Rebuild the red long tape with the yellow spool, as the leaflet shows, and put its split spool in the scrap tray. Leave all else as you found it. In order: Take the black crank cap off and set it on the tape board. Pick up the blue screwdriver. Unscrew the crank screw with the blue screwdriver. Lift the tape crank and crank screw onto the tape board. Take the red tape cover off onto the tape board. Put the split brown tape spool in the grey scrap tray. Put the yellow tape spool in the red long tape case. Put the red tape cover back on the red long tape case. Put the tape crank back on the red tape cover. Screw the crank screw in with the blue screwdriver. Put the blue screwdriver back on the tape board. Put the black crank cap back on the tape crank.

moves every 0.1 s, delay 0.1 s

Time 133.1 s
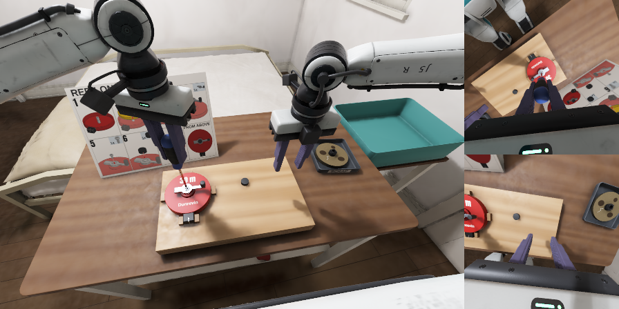C550 R539605325500600500599500515048e606521295 L469588319501600500411500546029e404535284 E492550

L499505500500532500500
L499504501500512500500
hold
L500504500
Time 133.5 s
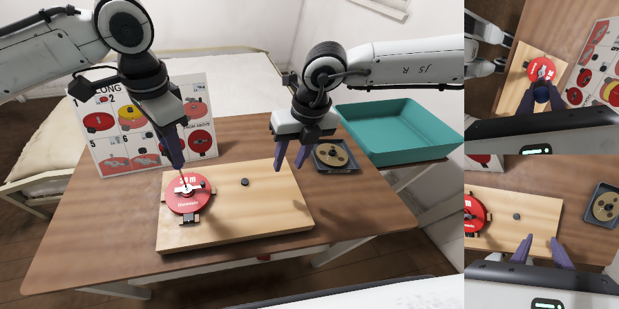C550 R539605325500600500599500515048e606522295 L469588319501600500435500576029e404536284 E492550

hold
L500500500500495500500
L500496500500486500500
L500495500500470501500
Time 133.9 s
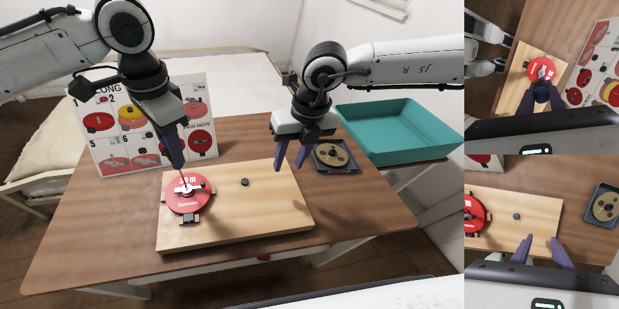C550 R539605325500600500599500515048e606522295 L469587318501600500427500569029e404535283 E492550

L500497500500455501500e502495501
L500499500500450500500
L500500500500449500500
L500500500500449500500
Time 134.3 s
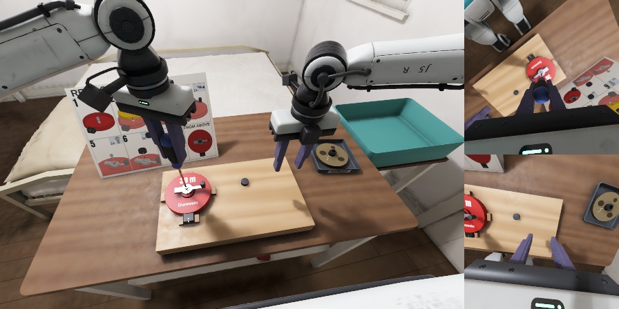C550 R539605325500600500599500515048e606522295 L469587318500600500400500502029e404535284 E492550

L500499500500449500500e499495499
L500500500500449500500
L500500500500449500500
L500500500500449500500
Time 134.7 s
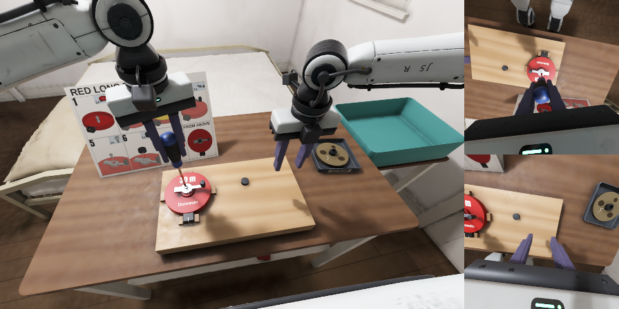C550 R539604325500600500599500515048e606521295 L469586319500600500422500438029e404533283 E492550

L500500500500449500500
L500500500500449500500e500497500
L500499500500449500500
L500499500500449500500
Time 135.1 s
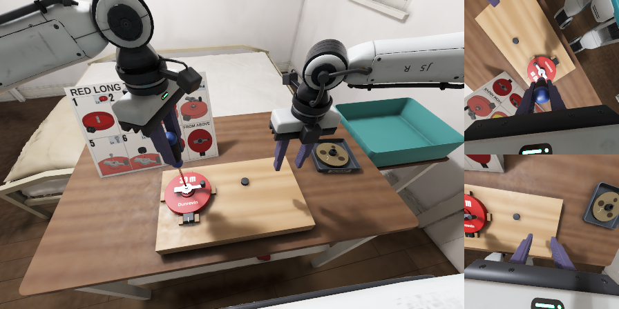C550 R539605325500600500599500515048e606522295 L469587319500600500499500400029e404533283 E492550

L500500499499449500500e499497499
L500500500499449500500
L500500500500449500500
L500500500500449500500
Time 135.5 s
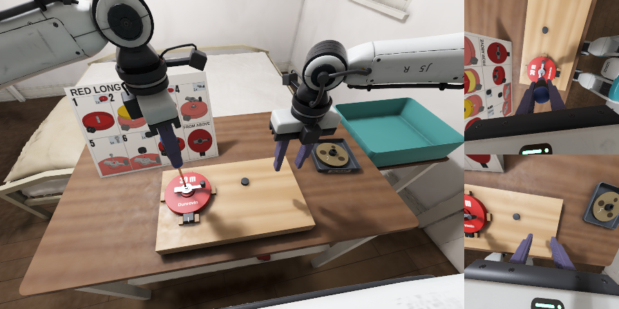C550 R539604325500600500599500515048e606521295 L469586319500600500563500422029e404531283 E492550

L500500500500449500500e499495499
L500500500500449500500
L500499500500449500500
L500500500500449500500
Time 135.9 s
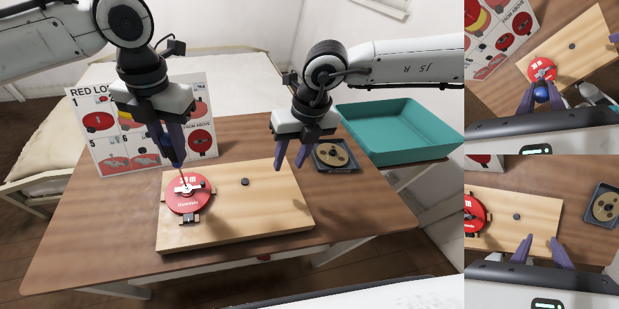C550 R539605325500600500599500515048e606521295 L469586318500600500599500490029e404530283 E492550

L500500500500449500500
L500500500500449499500e499496499
L500500500500452499500
L500502500500471500500
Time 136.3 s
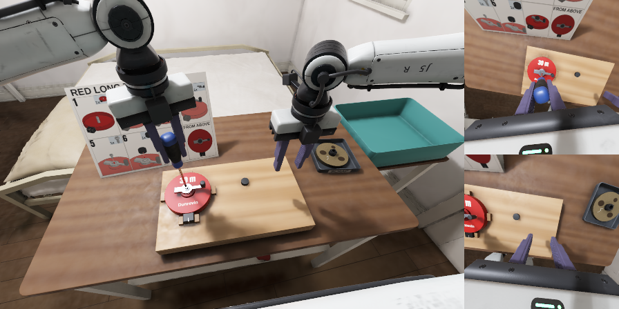C550 R539605325500600500599500515048e606521295 L469587319501600500578500563029e403529283 E492550

L500504500500491500500
L500505500
L500505500500503500500
L500504500500522500500
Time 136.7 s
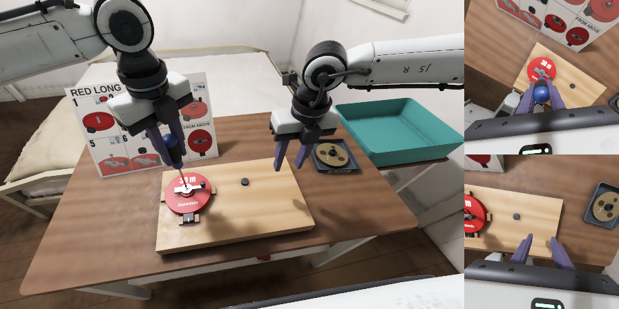C550 R539605325500600500599500515048e606521295 L469588319501600500566500575029e403530283 E492550

L500504500500543500500e500501500
L500504500500552500500
L500504500500555500500
L500504500500555500500
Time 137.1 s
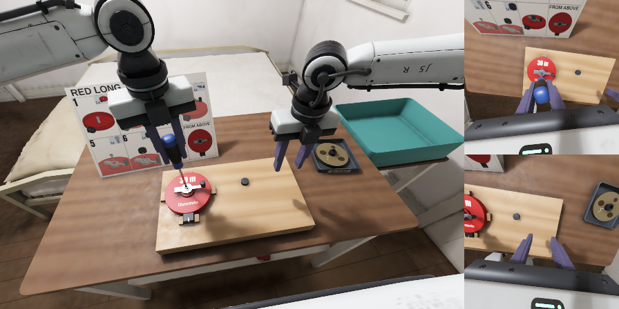C550 R539605325500600500599500515048e606521295 L469588319500600500599500512029e404530283 E492550

L500504500500555500500
L500504500500555500500e500501500
L500504500500555500500
L500504500500555500500
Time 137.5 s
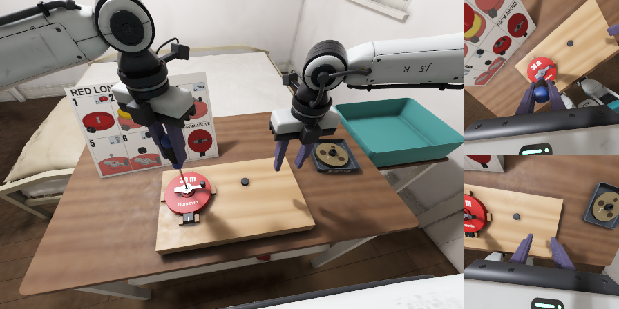C550 R539605325500600500599500515048e606521295 L469588319500600500577500436029e404531283 E492550

L500504500500555500500
L500504500500555500500
L500504499500555500500e500501500
L500504500500555500500
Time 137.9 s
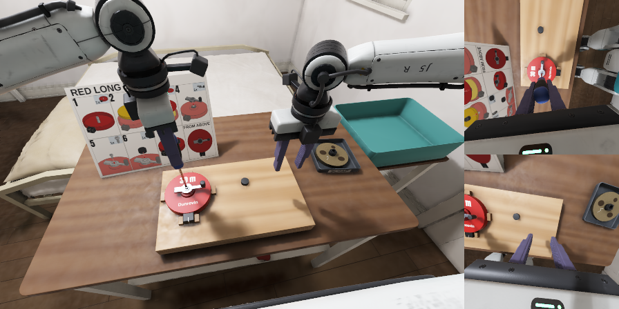C550 R539605325500600500599500515048e606521295 L469588319500600500516500401029e404532283 E492550

L499504500500555500500
L499504500500555500500
L500504500500555501500
L500504500500555501500e500500500
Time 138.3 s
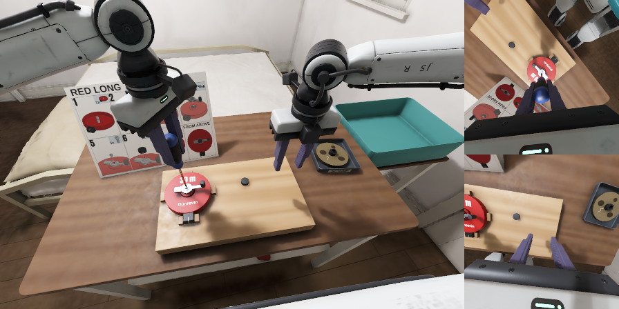C550 R539604325500600500599500515048e606521295 L469588319500600500439500420029e404533284 E492550

L499504500500555500500
L499504500500555500500
L499504500501555500500
L499504500501554500500
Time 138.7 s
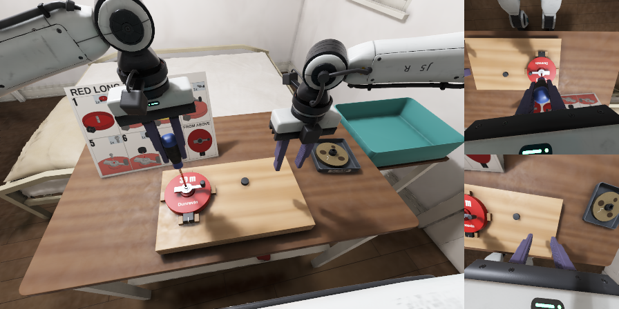C550 R539604325500600500599500515048e606521295 L469587319500600500401500490029e404534283 E492550

L500504500500554501500e500500500
L500504500500555501500e500498500
L499504500500552500500
L499504500500533500500
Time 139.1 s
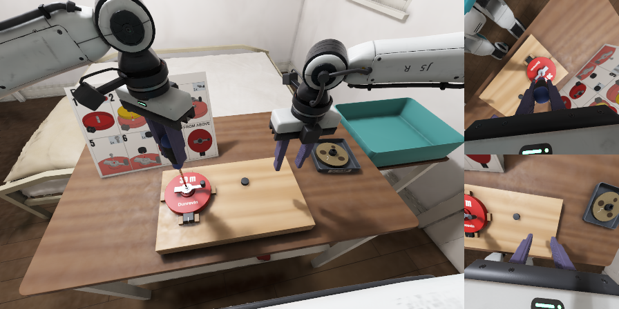C550 R539605325500600500599500515048e606521295 L469588319500600500423500564029e404534283 E492550

hold
hold
hold
L500500500500495500500
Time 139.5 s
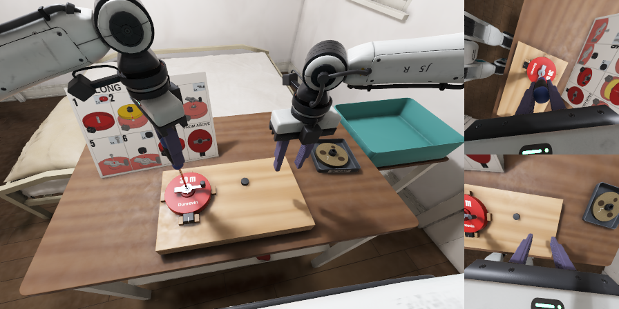C550 R539605325500600500599500515048e606521295 L469588319500600500436500577029e404534283 E492550

L500496500500486500500
L500496500500470500500
L500498500500456500500
L500499500500450500500
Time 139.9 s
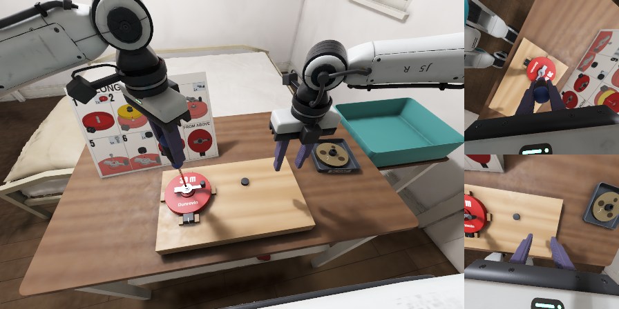C550 R539605325500600500599500515048e606521295 L469587319500600500414500551029e404534283 E492550

L500499500500449501500e500496500
L500500500500449501500
L500500500500449500500
L500500500500449500500e499496499
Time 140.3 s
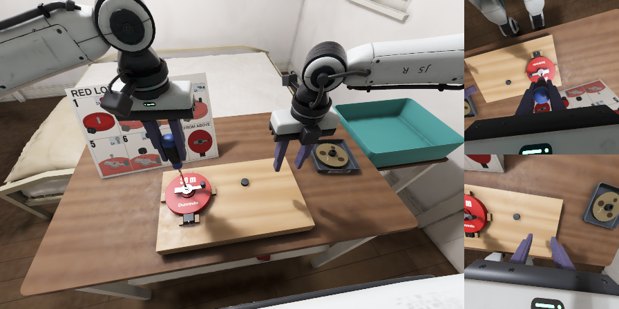C550 R539605325500600500599500515048e606522295 L469588319499600500403499475029e404534284 E492550

L500500500500449500500
L500500500500449500500
L500499500500449500500
L500500500500449500500e499495499
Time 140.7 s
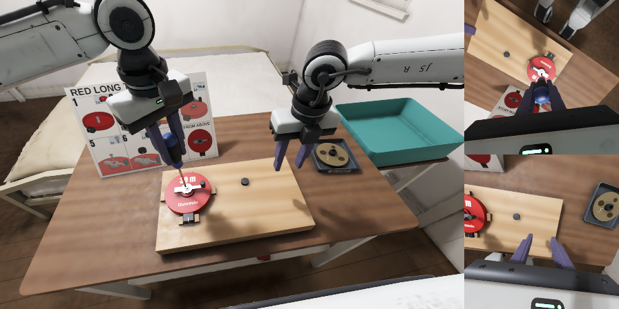C550 R539605325500600500599500515048e606521295 L469587319500600500459500409029e404532283 E492550

L500500500500449500500
L500499500500449500500
L500500500499449500500
L500500500500449500500
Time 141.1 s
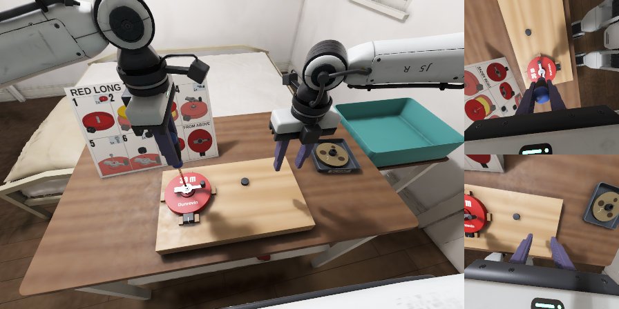C550 R539605325500600500599500515048e606521295 L469587319500600500526500403029e404531283 E492550

L500500499500449500500e499496499
L500500499500449500500
L500499500500449500500
L500500501500449500500
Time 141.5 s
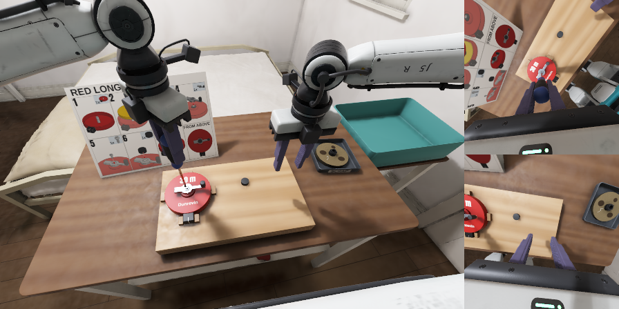C550 R539605325500600500599500515048e606521295 L469587318500600500587500451029e404529283 E492550

L500500500500449499500e499496499
L500500500500449499500
L500500500500449500500
L500500500500449500500
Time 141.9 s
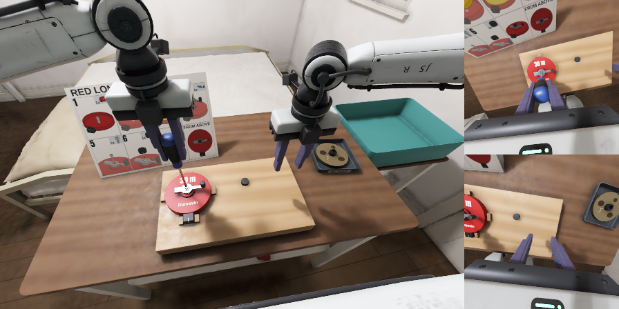C550 R539605325500600500599500515048e606521295 L469587319501600500596500527029e403529283 E492550

L500500500500452500500e500493499
L500501500500471500500
L500503500500490500500
L500505500
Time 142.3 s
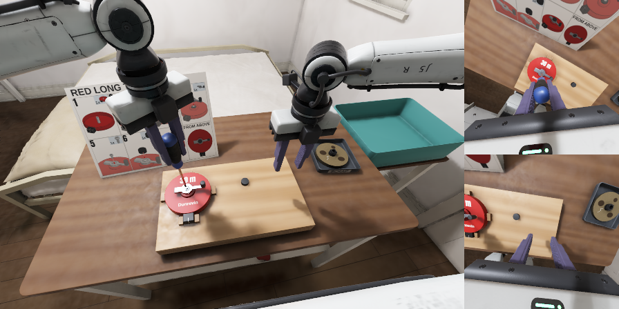C550 R539605325500600500599500515048e606521295 L469587319500600500568500574029e403527282 E492550

L500505500500504500500
L500504500500523500500
L500505500500543500500
L500505500500552500500
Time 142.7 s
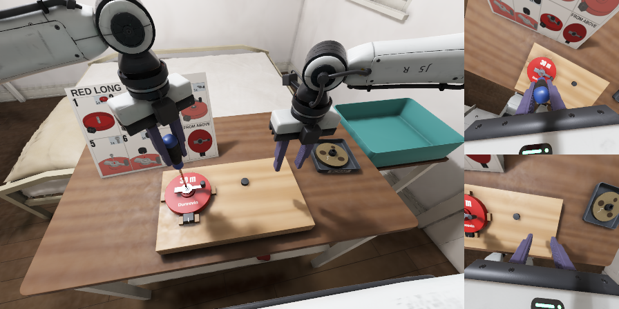C550 R539605325500600500599500515048e606522295 L469588319500600500582500557029e403528283 E492550

L500505500500554500500
L500505500500554500500e501503501
L500505500500555500500e500501500
L500505500500555500500
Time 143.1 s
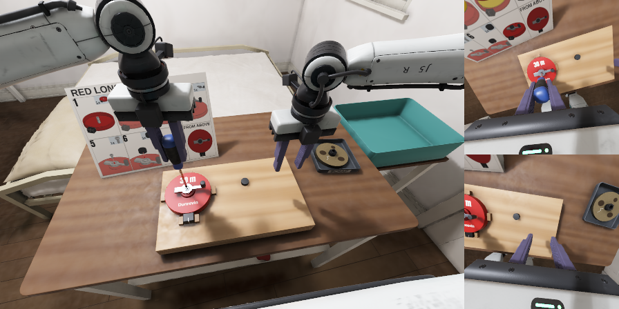C550 R539605325500600500599500515048e606522295 L469588319500600500596500471029e404529283 E492550

L499505500500555500500
L499505500500555500500
L500505500500555500500
L500505500500555500500e501503501
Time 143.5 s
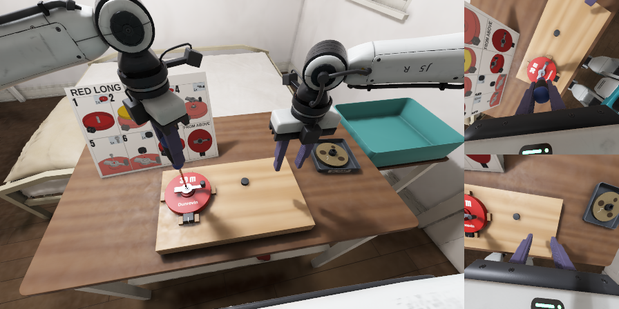C550 R539605325500600500599500515048e606521295 L469588319500600500553500415029e404531283 E492550

L500505500500555500500e500500500
L499505499500554500500
L499505499500554500500
L499505500500555501500
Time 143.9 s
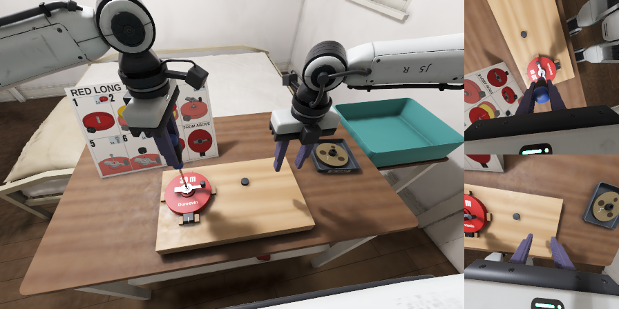C550 R539605325500600500599500515048e606521295 L469588319500600500476500403029e404532283 E492550

L500505500500555501500
L499505500500555501500e500501500
L499505500500555500500
L499505500500555500500
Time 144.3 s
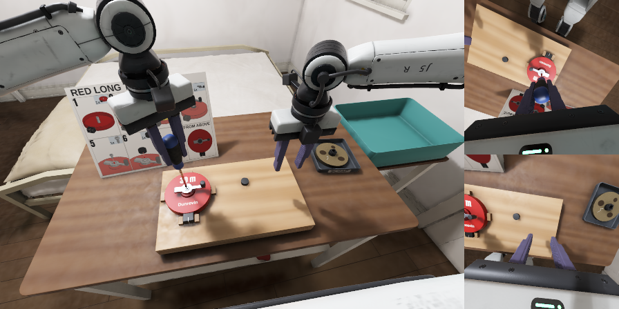C550 R539605325500600500599500515048e606521295 L469588319500600500413500451029e404533283 E492550

L499505500500555501500
L500505500500555501500
L499505500500554500500e500501500
L499505500500554500500
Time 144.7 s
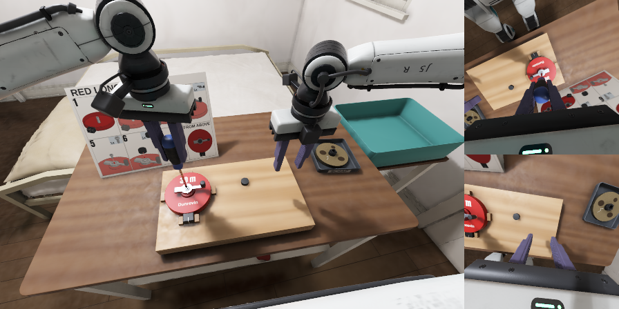C550 R539605325500600500599500515048e606521295 L469588319500600500405500530029e404533283 E492550

L499505500500551500500
L500505500500533501500
hold
L499505500500504500500
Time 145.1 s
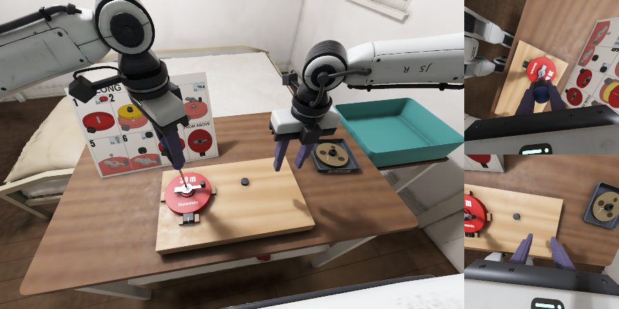C550 R539605325500600500599500515048e606521295 L469588319500600500436500577029e404534284 E492550

hold
hold
L500501500500494500500
L500497500500485500500
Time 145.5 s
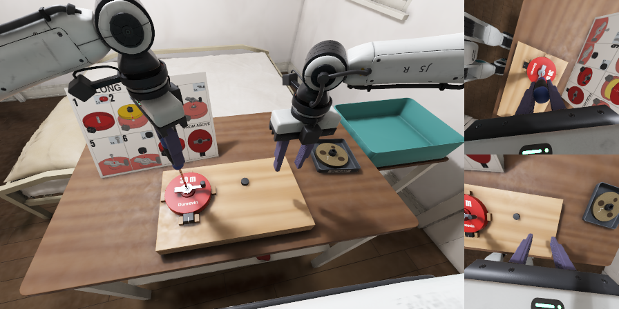C550 R539605325500600500599500515048e606521295 L469588319501600500434500575029e404534283 E492550

L499496500500470500500
L500497500500456501500e499494499
L500499500500450501500
L500500500500449500500
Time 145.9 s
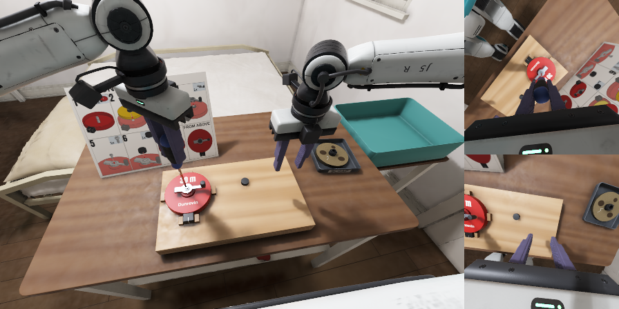C550 R539604325500600500599500515048e607521295 L469587319500600500406500533029e404532283 E492550

L500500500500449500500
L500500500500449500500
L500500500500449500500e500496500
L500500500500449500500
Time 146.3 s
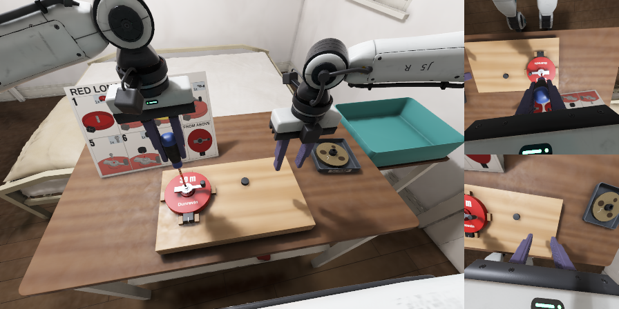C550 R539605325500600500599500515048e606521295 L469587318500600500415500448029e404532283 E492550

L500500500500449500500
L500500500500449500500e499497499
L500499500500449500500
L500500500500449500500
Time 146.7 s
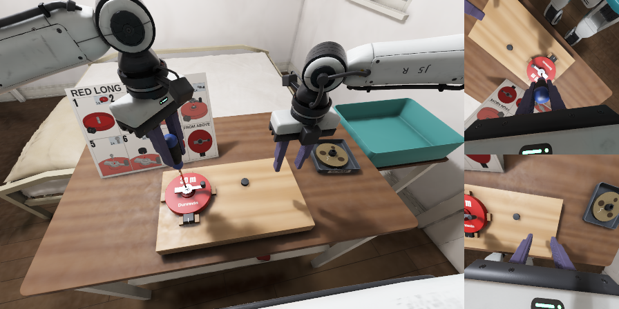C550 R539605325500600500599500515048e606521295 L469587319500600500468500405029e404531283 E492550

L500500500499449500500e499496499
L500500500499449500500
L500499500500449500500
L500500499500449500500
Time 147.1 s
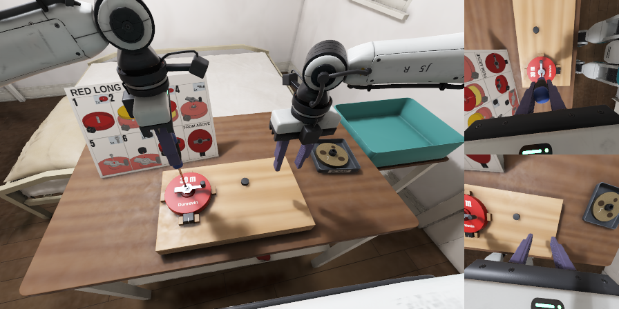C550 R539605325500600500599500515048e606521295 L469587319500600499544499410029e404529283 E492550

L500500500500449500500
L500500500500449500500e499496499
L500500500500449500500
L500500500500449500500
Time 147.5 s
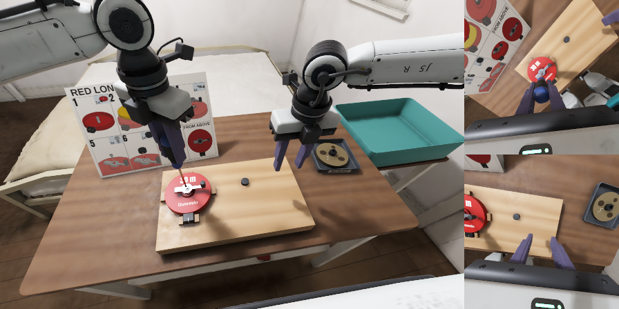C550 R539605325500600500599500515048e606521295 L469587318500600500598500478029e403529283 E492550

L500500500500449500500e500493499
L500499500500449500500
L501499500500449499500
L500500500500452499500
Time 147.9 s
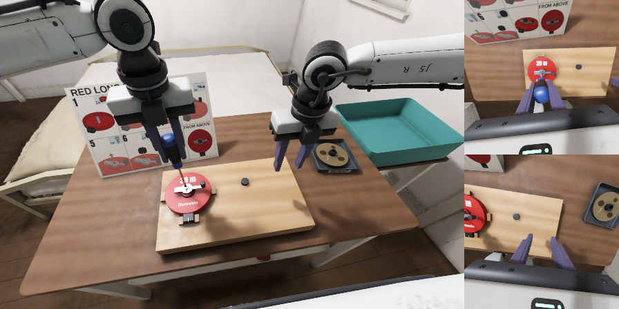C550 R539605325500600500599500515048e606521295 L469587319500600500589500545029e403526282 E492550

L500502500500471500500
L500504500500491500500
L500505500
L500505500500503500500
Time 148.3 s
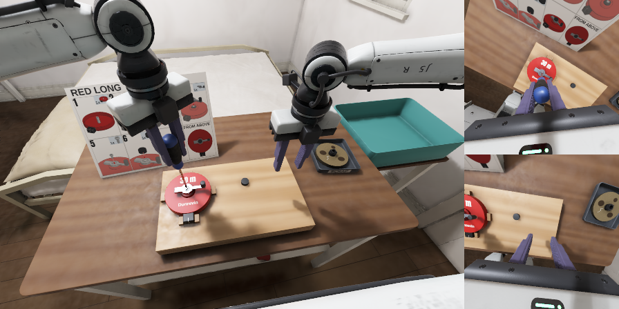C550 R539605325500600500599500515048e606521295 L469588319501600500567499574029e403527282 E492550

L500505500500522500500
L500505500500543500500e501503501
L500505500500552500500e501503501
L500505500500554500500e499505500
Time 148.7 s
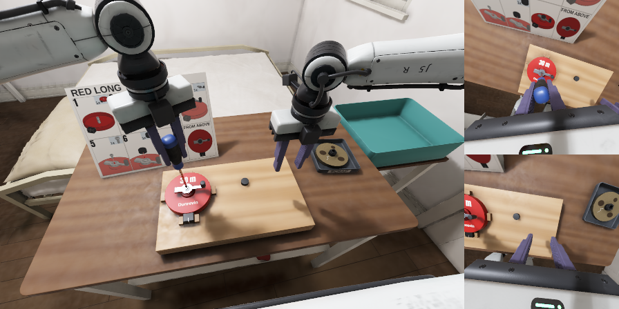C550 R539605325500600500599500515048e606522295 L469588319501600500595500530029e403528283 E492550

L500505500500555500500e499505500
L500505500500555500500
L500505500500554500500
L500505500500554500500
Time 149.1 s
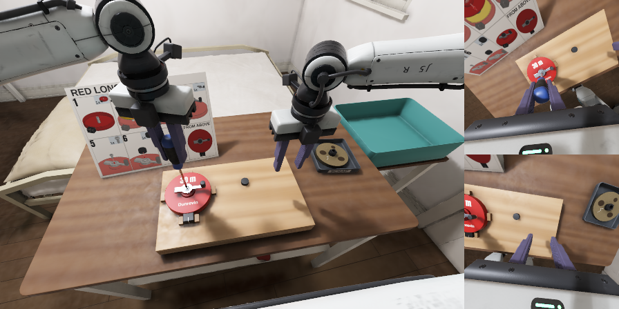C550 R539605325500600500599500515048e606521295 L469588319500600500588500452029e403529283 E492550

L500505499500555500500e501504501
L500505499500555500500e501503501
L499505500500555500500e501504501
L499505500500555500500e501504501
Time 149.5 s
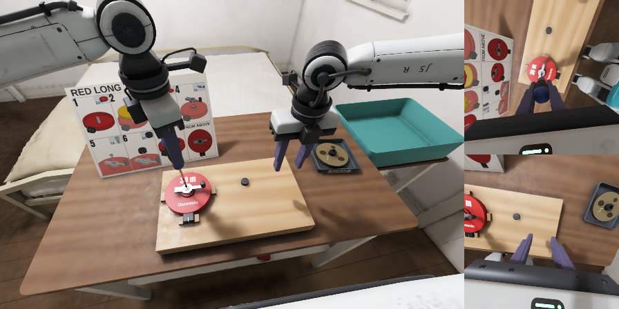C550 R539605325500600500599500515048e606522295 L469589319500600500535500406029e404530283 E492550

L499505500500554500500e501504501
L499506499500555500500e500503500
L499506499500555501500
L500506500500554501500
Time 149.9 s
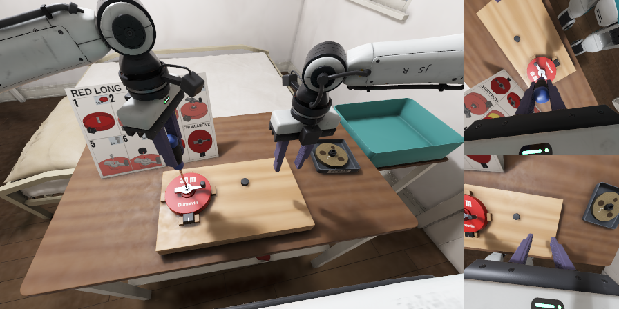C550 R539604325500600500599500515048e606521295 L469588319500600500448500415029e404530283 E492550

L499506500500554501500
L499506500500555500500
L499506500500555500500e498503499
L499506500500555500500e498502499
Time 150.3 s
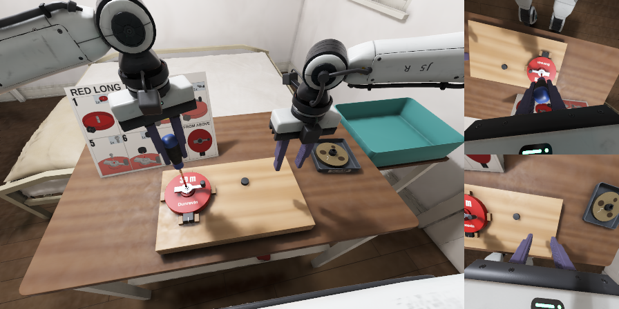C550 R539604325500600500599500515048e606521295 L469588319500600500405500469029e404532283 E492550

L499506500500555500500e499505500
L499506500500554500500e501504501
L499506500500554500500e500502500
L499506500500551500500
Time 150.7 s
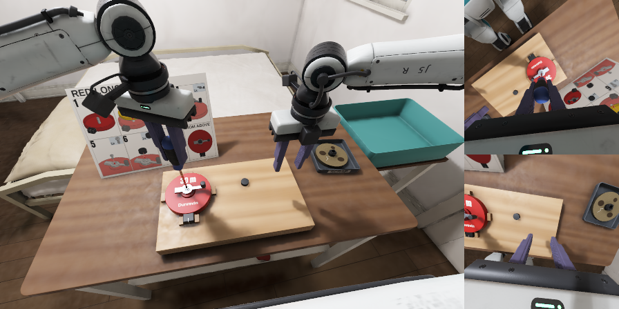C550 R539605325500600500599500515048e606522296 L469589319501600500417500556029e404533283 E492550

L499506500500533500500
hold
hold
hold
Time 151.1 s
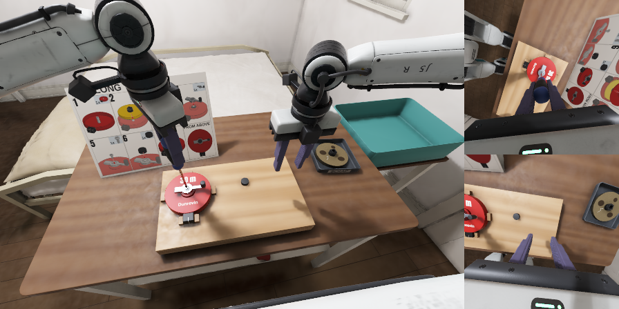C550 R539605325500600500599500515048e606521295 L469588319501600500436500577029e403533283 E492550

L500501500500495501500
L500498500500486501500
L499497500500470500500
L499497500500456500500
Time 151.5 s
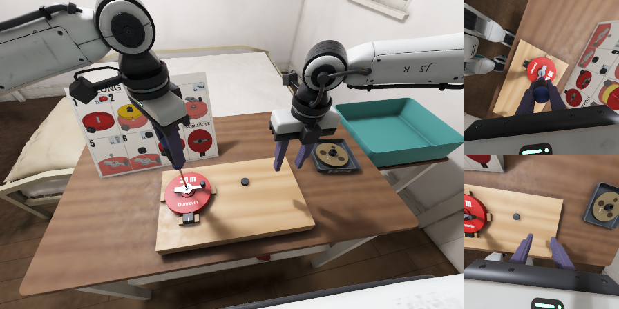C550 R539605325500600500599500515048e606521295 L469588319500600500424500565029e404533283 E492550

L500499500500450501500
L501500500500449501500e502495501
L500500500500449500500
L500500500501449500500
